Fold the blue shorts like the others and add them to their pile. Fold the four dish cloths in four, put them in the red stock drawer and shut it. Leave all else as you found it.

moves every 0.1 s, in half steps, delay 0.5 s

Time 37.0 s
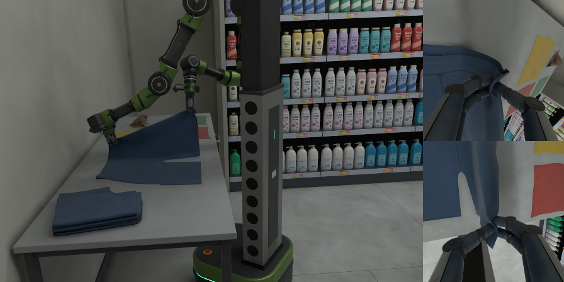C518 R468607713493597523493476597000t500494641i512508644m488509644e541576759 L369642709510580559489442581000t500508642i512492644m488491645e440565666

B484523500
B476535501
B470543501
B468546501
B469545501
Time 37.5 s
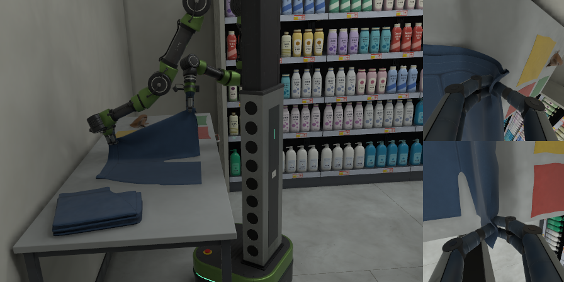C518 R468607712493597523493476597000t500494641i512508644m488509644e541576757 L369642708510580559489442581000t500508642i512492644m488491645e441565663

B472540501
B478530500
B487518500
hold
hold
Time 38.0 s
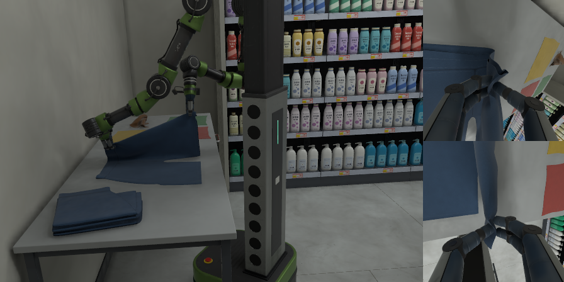C518 R469607685493597524493476597000t500494641i512508644m488509644e542576730 L370642681510580559489442581000t500508642i512492644m488491645e442565636

hold
hold
hold
hold
hold
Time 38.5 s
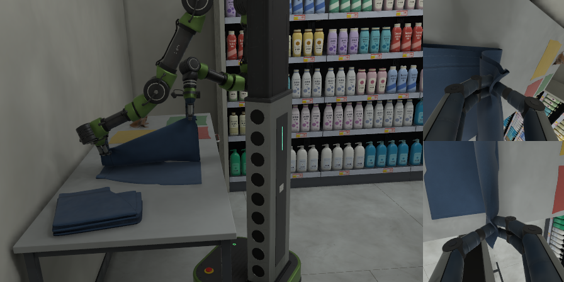C518 R470607672493597524493476597000t500494641i512508644m488509644e543576720 L371642667510580559489442581000t500508642i512492644m488491645e443565625

hold
hold
hold
hold
hold
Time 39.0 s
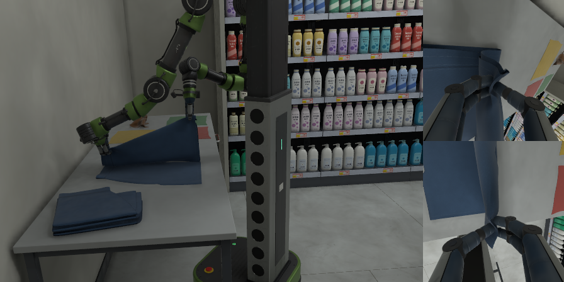C518 R470607672493597524493476597000t500494641i512508644m488509644e542576719 L371642668510580559489442581000t500508642i512492644m488491645e443565625

hold
hold
hold
hold
hold
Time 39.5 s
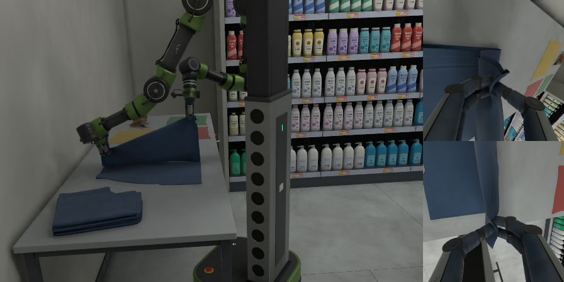C518 R470607673493597523493476597000t500494641i512508644m488509644e542576719 L371642668510580559489442581000t500508642i512492644m488491645e443565625

R504504499
R504510494502500499500 L503500497
R504518488 L503504495499500503500
R505526484504500501500 L504506492
R503534478504500501500 L503508491497498505500
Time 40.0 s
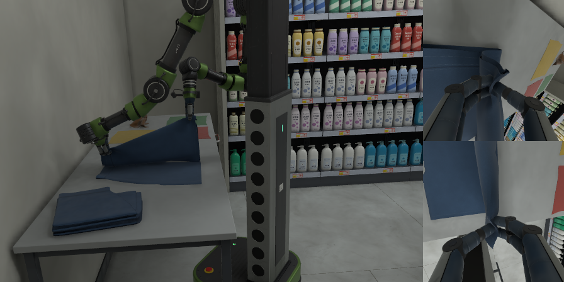C518 R470607672493597523493476597000t500494641i512508644m488509644e542576719 L371642668510580559489442581000t500508642i512492644m488491645e443565625

R504542473507500502500 L505508490
R504548467507500502500 L504512488497498505500
R506554460509500501500 L504514486497498505500
R505558458509500501500 L504516486497498505500
R506560456509500501500 L503516484497498505500
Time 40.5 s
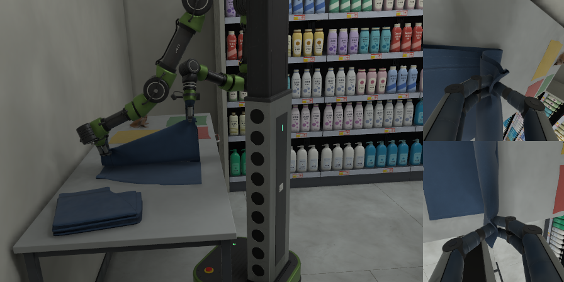C518 R470611670494597525493475596000t500494641i512508644m488509644e542576719 L371643667509581558490442581000t500508642i512492644m488491645e443565625

R506560456509500501500 L503516484497498505500
R506558456509500501500 L503516484496498508500
R506558456509500501500 L504516486
R506556454509500501500 L506516485496500506500
R505556452507500502500 L506516485496500506500
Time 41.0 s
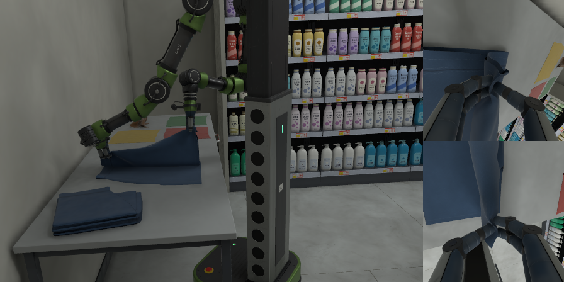C518 R470622663493595531493469595000t500494641i512508644m488509644e539576716 L371646664506582557490444582000t500508642i512492644m488491645e443565624

R505556452506500500500 L504516486496498506500
R507556451506500500500 L504516486496498506500
R506554449506500500500m500483492 L504516486496498506500
R506554449507500502500 L504516486496498506500
R506554448507500502500 L504516486496498506500
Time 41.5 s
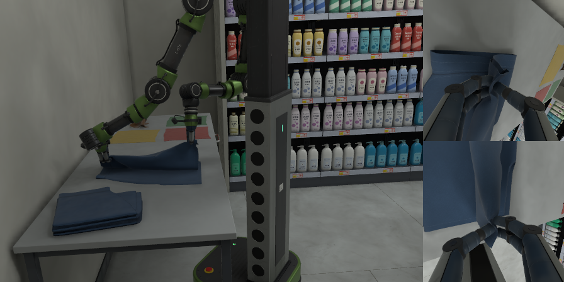C518 R471634654493592538494462592000t500494641i512508644m488509644e534575710 L371650661502583555492445583000t500508642i512492644m488491645e444565623

R506554448509500501500 L504518488496498506500
R506552448 L504518488496498506500
R506546449506500500500 L504516488
R506542454506500500500 L503514489497500505500
R506534460 L503510491497500505500
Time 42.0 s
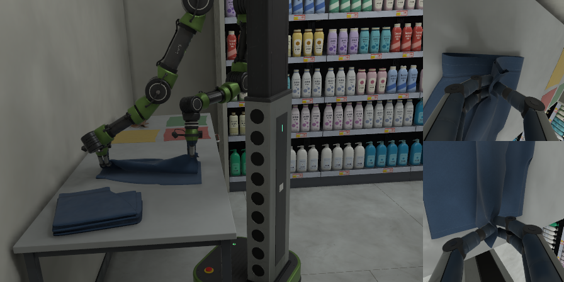C518 R472646644493590543494457590000t500494641i512508644m488509645e528572700 L371654658498585553493447585000t500508642i512492644m488491645e444565622

R506528468504500501500 L502508493
R505520477 L503506495497498503500
R504514482 L503504497
L504500499499500503500
R504504494500500500500
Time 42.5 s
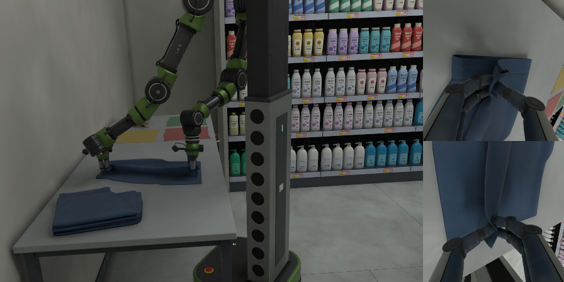C518 R472656633493587548494451587000t500494641i512508644m488509645e521566686 L372658655495586551494449586000t500508642i512491644m488491645e443565622

R504500499 L503498501
hold
hold
Ri500483492
R503496503
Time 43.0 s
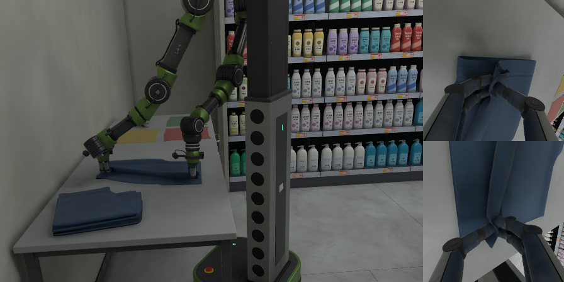C518 R472660629493587550494450586000t500494640i512508644m488509645e518562680 L372659654493587549494450587000t500508642i512491644m488491645e444565621

R503490508 L501494504
R501482516498500501500 L502492506502500499500
R500474525496500501500 L501488510501500497500
R502466537494500500500 L502486512503500497500
R500456544494500500500 L501482516503500495500
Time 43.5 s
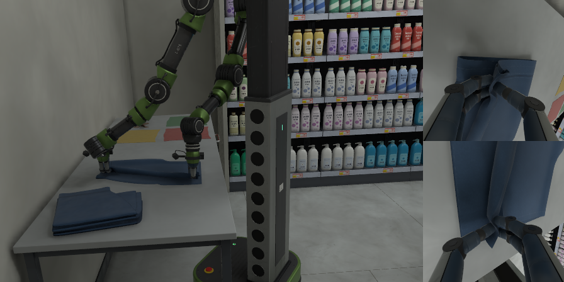C518 R473660629493587550494450586000t500494641i512508645m488509645e518562680 L372659654493587549495450587000t500508642i512491644m488491645e444565621

R499446555494500500500 L502480518504502494500
R498438562494500500500 L501476521504502494500
R499432568492500501500 L501476523504502494500
R498428570491500499500 L501474523504502494500
R499428574491500499500 L502474525504502494500
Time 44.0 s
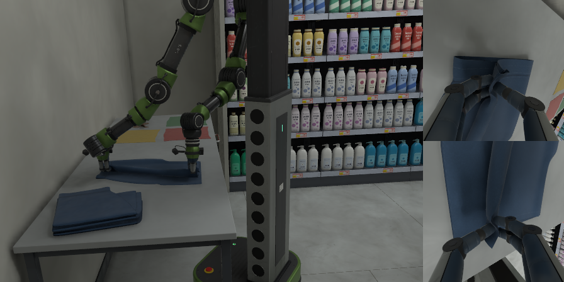C518 R472654634493588547494453588000t500494641i512508645m488509645e523568690 L372657656494586551494449586000t500508642i512491644m488491645e444565622

R499428574491500499500 L500474525506502494500
R499428574492500501500 L500474525506502494500
R499428572490500501500 L499474523506502494500
R499428572490500501500 L500474525504502494500
R499428572489500499500 L500474525504502494500
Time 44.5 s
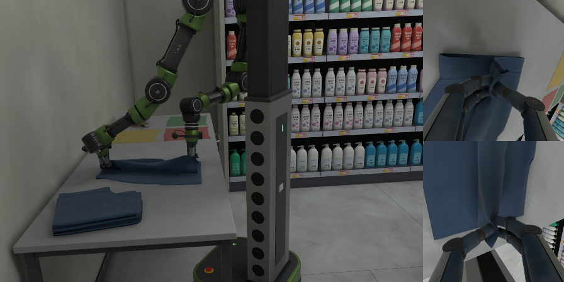C518 R471641647493591541494459591000t500494641i512508644m488509645e531573705 L371653661499585553493447584000t500508642i512491644m488491645e444565623

R499428574489500499500 L502474525504502494500
R499428574489500499500 L502474525504502494500
R500432570492500501500 L501476523504502494500
R501438565492500501500 L501478523503502495500
R502446556494500500500 L500480519503500495500
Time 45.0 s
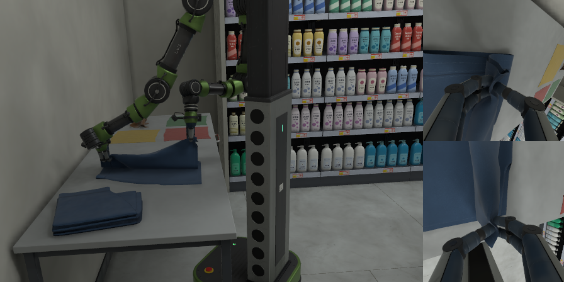C518 R470626662493594533494466594000t500494641i512508644m488509645e539576716 L371648666503583556491444583000t500507642i512492644m488491645e444565625

R501452548494500500500 L501482516503500495500
R502462537 L502484512
R503470528496500499500 L501488510
R503480520 L503492508502502499500
hold
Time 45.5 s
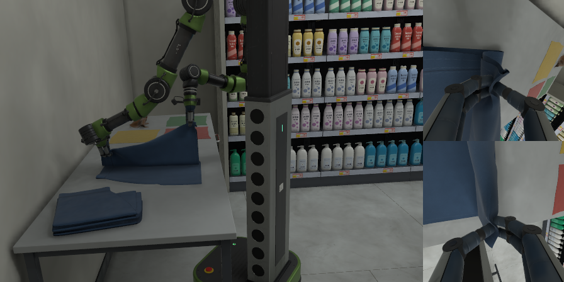C518 R470613676493596526494473596000t500494641i512508644m488509645e545576721 L371644670507581558490443581000t500507642i512492644m488491645e443565626

hold
L503496501500500500500
hold
hold
hold
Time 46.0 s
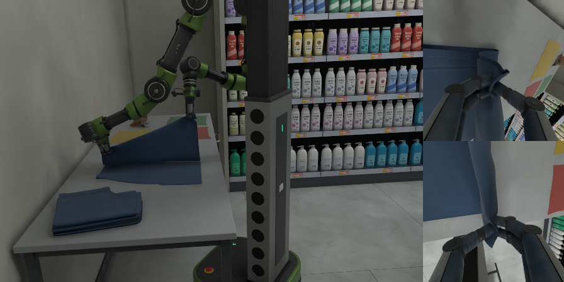C518 R470607682493597523493476597000t500494641i512508644m488509645e546576722 L371642672509580559489442581000t500507642i512492644m488491645e443565627

hold
hold
hold
hold
hold
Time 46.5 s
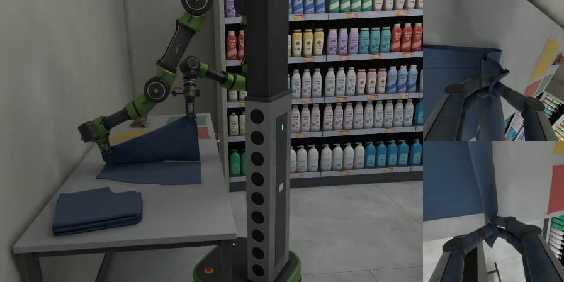C518 R469607682493597524494476597000t500494641i512508644m488509645e546576722 L371641673509580559489442581000t500507642i512492644m488491645e443565627

hold
hold
hold
hold
hold
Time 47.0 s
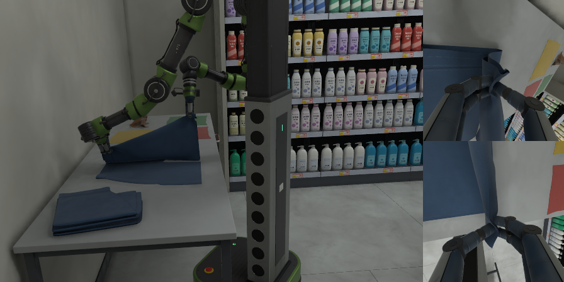C518 R469607682493597524494476597000t500494641i512508644m488509645e546576722 L371641673509580559489442581000t500507642i512492644m488491645e443565627

hold
hold
hold
R503504497 L502500499
R504510492503500501500 L503502497
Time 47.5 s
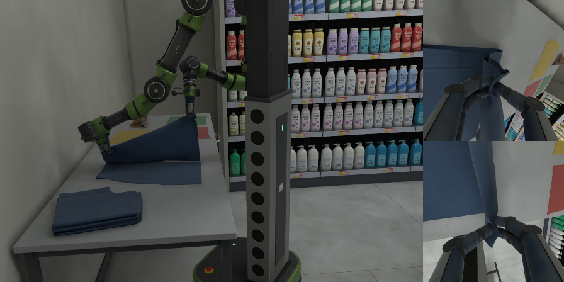C518 R469607682493597524494476597000t500494641i512508644m488509645e546576722 L371641673509580559489442581000t500507642i512492644m488491645e443565627

R506520485 L502504493499500503500
R506528479504500501500 L503506491
R506536473506500500500 L504508486497498503500
R503542465506500500500 L503510484497498503500
R505552458509500501500 L504512482497498505500
R505560452509500501500 L504514482497498505500
R506564448509500501500 L506516479497498505500
R506564448509500501500 L506518479496498506500
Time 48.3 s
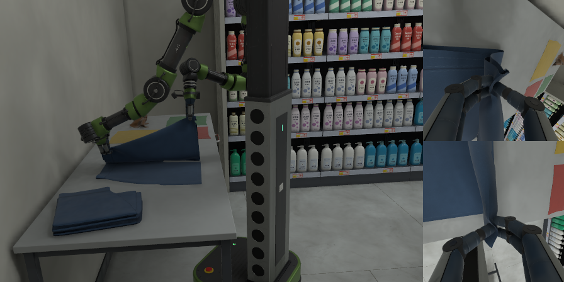C518 R470611679493596526494474596000t500494641i512508644m488509645e545576721 L371643671509581559490442581000t500507642i512492644m488491645e443565626

R506564448509500501500 L506518479496498506500
R507564445509500501500 L504518480496498508500
R506562443509500501500 L504518480496498508500
R506562443509500501500 L504520480
R506562443509500501500 L504520480496500506500
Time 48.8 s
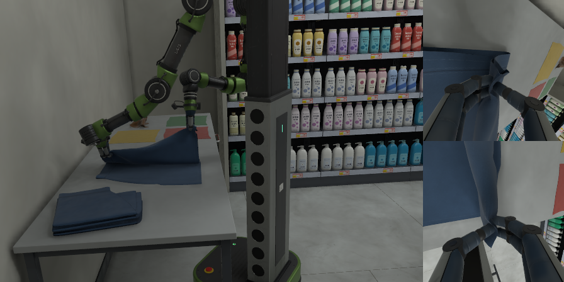C518 R470622670493595532494468594000t500494641i512508644m488509645e542576719 L371646667505582557490444582000t500507642i512492644m488491645e444565625

R506562443508500499500 L504518480496500506500
R506560443506500500500 L504518480494498506500
R506560443506500500500t500518491 L504518480494498506500
R506560441507500502500 L506520479496498506500
R506558441509500501500 L506520481496498508500
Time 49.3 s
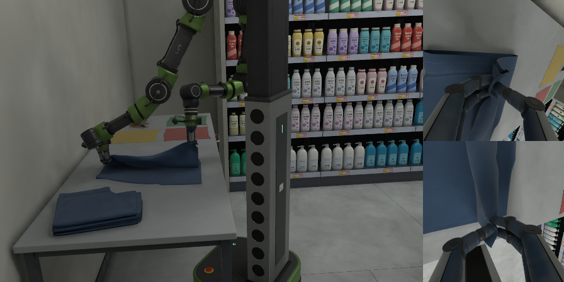C518 R471636659493592539494461592000t500494641i512508644m488509645e536575712 L371650663501584555492445583000t500507642i512492644m488491645e444565624

R506554443509500501500t500518490m500482491 L504518482496498506500
R504548450i500482491m500481491 L503516484496498506500
R505540458504500501500 L502514487
R505532465504500501500 L503510491497500505500
R506524473 L504506492
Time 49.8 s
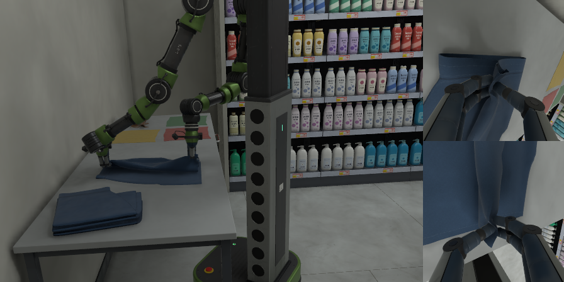C518 R471649647493589545494455589000t500495641i512508645m488510645e529572701 L372655659497585552493448585000t500507642i512492644m488491645e444565623

R504518480 L504504494
R504510488 L503502497
hold
hold
hold
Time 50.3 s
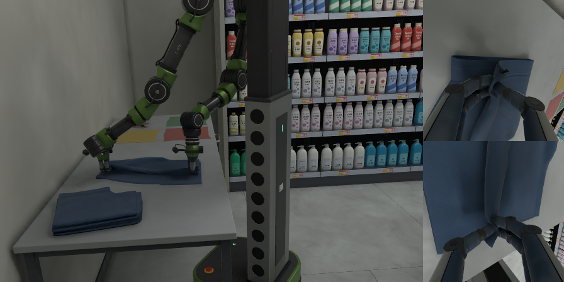C518 R472658638493587549495450587000t500495641i512508645m488510645e522567689 L372658656493586550494450586000t500507642i512491644m488491645e444565622

hold
hold
hold
L504496501
hold
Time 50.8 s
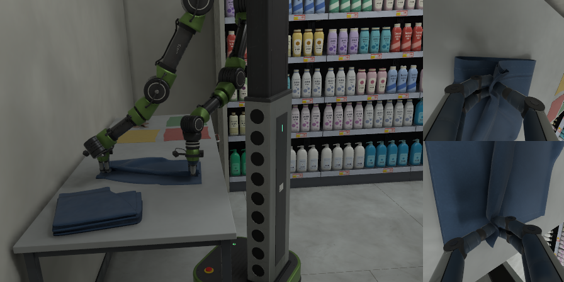C518 R472660635493587549495450587000t500495641i512509645m488510645e521566687 L372659655493586550495450586000t500507642i512491644m488491645e443565622

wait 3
R502498499t500515492i500485493m500484493 L502496499t500484491i500513494m500515493
R501498497t500499499i500500498m500499498 Lt500499499i500500499m500501498
Rt500481504i500516501m500515501 L501494497t500517503i500484502m500484501
R503496497t500474504i500522501m500521501 Lt500524504i500479502m500479502
Rt500472504i500522502m500522501 L503494497t500526504i500478502m500477502
R503496497t500486502i500512501m500512501 Lt500514502i500488501m500488501
R504496499m500504500 L504494499t500504500
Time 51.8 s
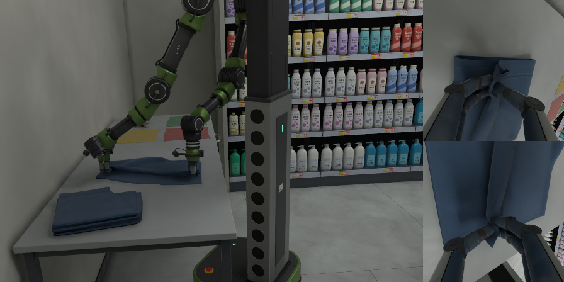C518 R472660635493587549495450587000t500495641i512509645m488510645e521566687 L372659655493586550495450586000t500508642i512491644m488491645e444565622

R501496497t500501500 L504494499
R501496497 L503494497i500501500m500501500
R501496497
R503496497 L503496497
R504496499 L503496497
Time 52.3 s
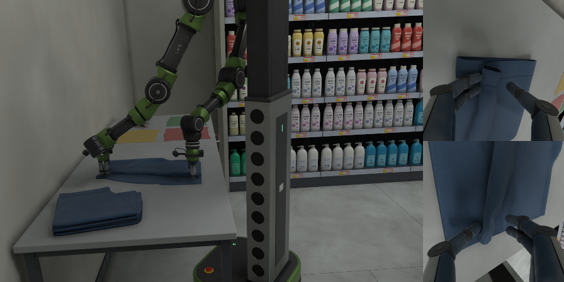C518 R472659635493587549495450587046t500467646i512531646m488531646e521566686 L372658654493586550495450586047t500533646i512469647m488469647e444565621

R504494499 L503494497
hold
R501496497 L504494499
R501496497 L503494497
hold
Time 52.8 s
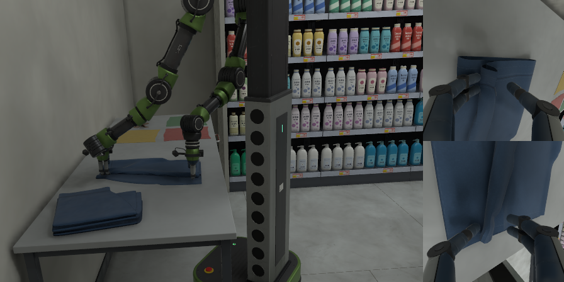C518 R472659634493587549495450587045t500468645i512531646m488531646e521565686 L372658654493586550495450586045t500532645i512470647m488470647e445566621

hold
hold
hold
R503494501498500501500t500499500i500501500m500501500
R503488503494500500500t500497500i500503500m500503500
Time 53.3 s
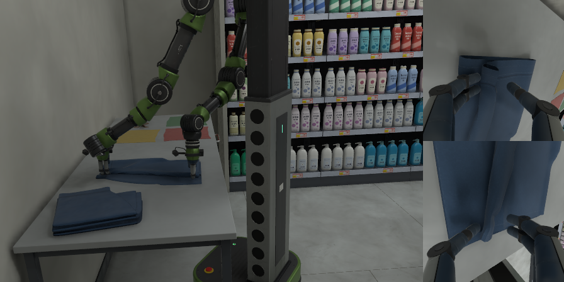C518 R472658634493587549495450587045t500468645i512531646m488531646e521565686 L372657653493586550495450586045t500532645i512470647m488470647e446566621

R505482509487502498500
R507476515480502498500t500496500i500504500m500504500
R506468523476504497500t500495500i500505500m500505500
R504464532472506499500
R502462550470510499500t500497500
R501462567473514501500i500502500m500502500
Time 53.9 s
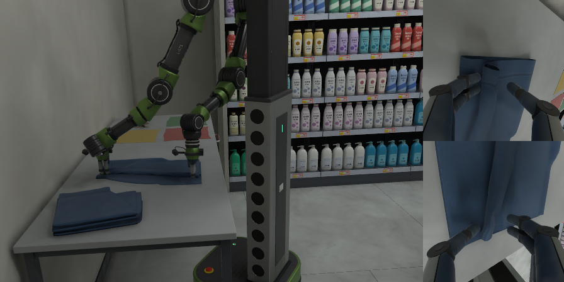C518 R472657633493588548495452588048t500467645i512532646m488532646e522567688 L372657653493586550495450586045t500532645i512470647m488470647e446566621

R496464590475518502500
R494466608477520501500
R491470623477522501500
R489472632478522503500 L503496501t500501500i500498500m500499500
R489474632482524502500 L503490501496500501500
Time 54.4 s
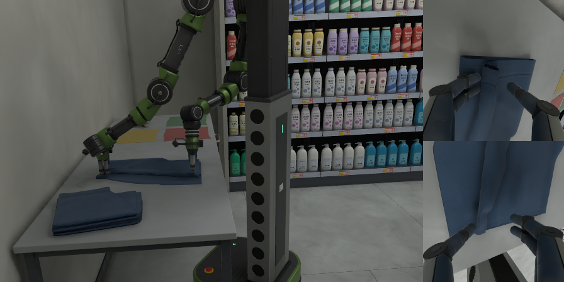C518 R473650639496595531498469595058t500462645i512537646m488537646e531573705 L372657653493586550495450586045t500532645i512470647m488470647e446566621

R490474628484526503500 L504484501494500500500t500503500i500496500m500496500
R490476621488528502500 L509474501489500499500t500503500
R489478620492530503500 L511464503487500498500t500504500i500496500m500496500
R489478618494532502500 L515460501483502499500t500505500i500495500m500495500
R489478620494532502500 L522462501480502498500
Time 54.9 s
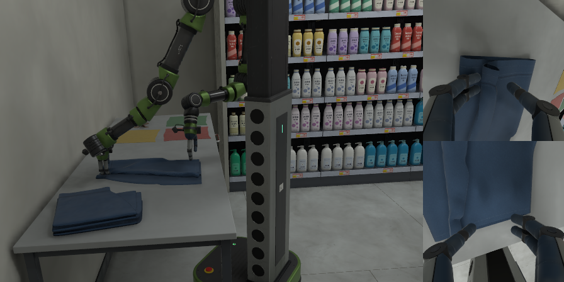C518 R470644662498599515512486598059t500461645i512538646m488538646e546576721 L372657653493586550495450586046t500532645i512469647m488469647e446566621

R489480620494532500500 L534472501480504498500
R489482618494532500500 L549484502481506500500
R489484611496530501500 L570494502481508500500
R491486600496528501500 L587500501483508499500
R494490584498524501500 L603500499483508499500
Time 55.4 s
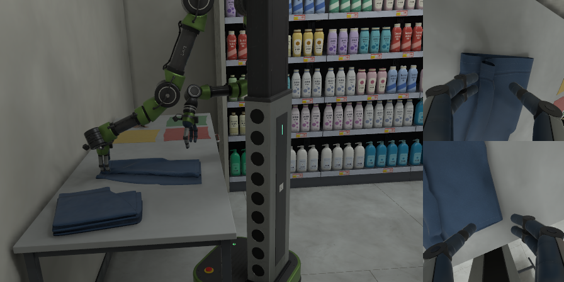C518 R467639687499600506533494594059t500461645i512538646m488538646e557575724 L373651653494591542495458590056t500537645i512464647m488464647e456571624

R496492569498518501500 L611502499483510499500
R495494554498514501500 L618502499483510499500
R497496541498510501500 L616504499483510499500
R500498525500506500500 L609504499483508499500
R500498513 L599504501485508499500
